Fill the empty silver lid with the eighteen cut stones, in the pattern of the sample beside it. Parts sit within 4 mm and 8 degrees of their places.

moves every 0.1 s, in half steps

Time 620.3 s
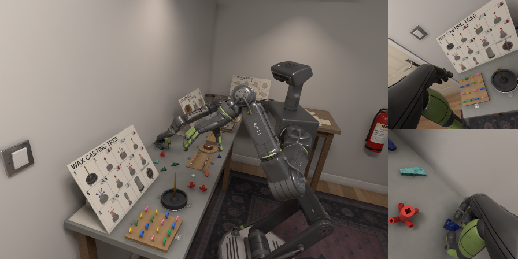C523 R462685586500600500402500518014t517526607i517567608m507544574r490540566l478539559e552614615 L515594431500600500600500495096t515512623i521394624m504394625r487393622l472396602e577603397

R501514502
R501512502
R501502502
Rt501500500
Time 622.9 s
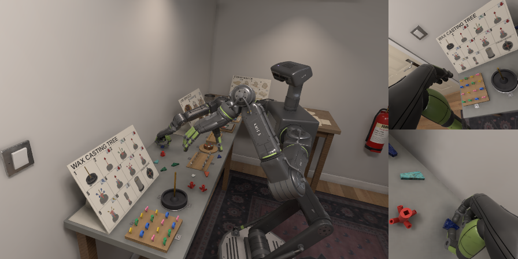C523 R463679586500600500401500514005t518532607i519560609m507545565r490541559l479541553e553612617 L515594431500600500600500495096t515512623i521394624m504394625r487393622l472396602e577603397

R537428512500464500500t501507496m500500497r500501498l500501498
R569436522500454500500i501492496r499501498e556458580
R596454531500448500500t500506497i500493496e577464592
R611476537500446500500t500505497r500501499
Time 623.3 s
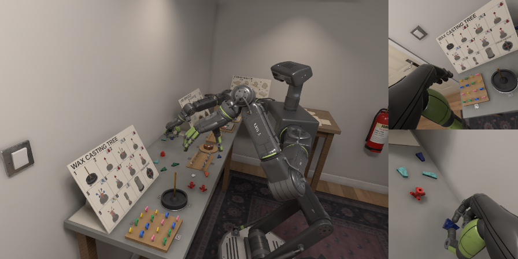C523 R479666591499600500402499479005t518532607i518560609m507545563r490542557l478541552e565604633 L515594431500600500600500495096t515512623i521394624m504394625r487393622l472396602e577603397

R614496542499444498500i501494496r500501499l500500499
R611502551499444498500t500504498
R604504564499444498500i501494497
R594506579499444498500t500505497
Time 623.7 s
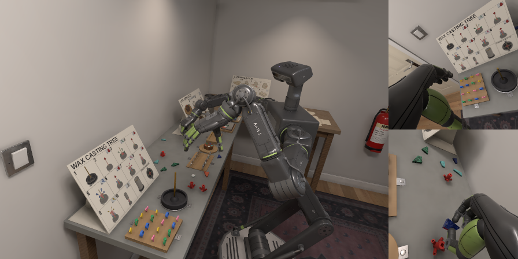C523 R503665604500600501419500441005t518532607i518559608m507545563r490543556l478541551e586605649 L515594431500600500600500495096t515512623i521394624m504394625r487393622l472396602e577604397

R580506591499444498500i501493497
R569504601499444498500
R560504606499446498500
R549504598499450498500e516494506
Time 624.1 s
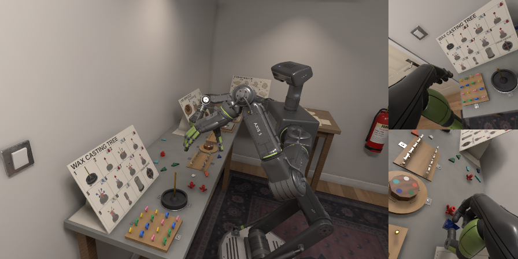C523 R518665625500600500450500414005t518532607i518559609m507545563r490543556l478541551e599607654 L516594431500600500600500495096t515512623i521394624m504394625r487393622l472396602e577604397

R539506585499458498500m500501500
R528504563499468498500t500504498i501494497
R521506544499478498500
R509504524
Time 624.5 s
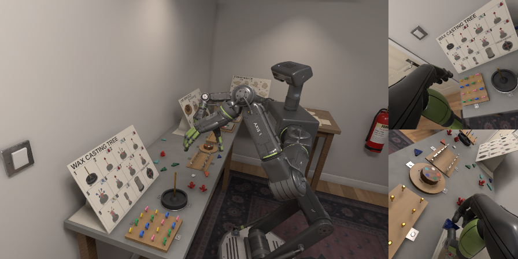C523 R524665637500600500469500405005t518532607i518559609m507545563r490543556l478541551e600607654 L515594431500600500600500495096t515512623i521394624m504394625r487393622l472396602e578603397

hold
R499504502i501495497m500499501r500500501l501500501
hold
hold
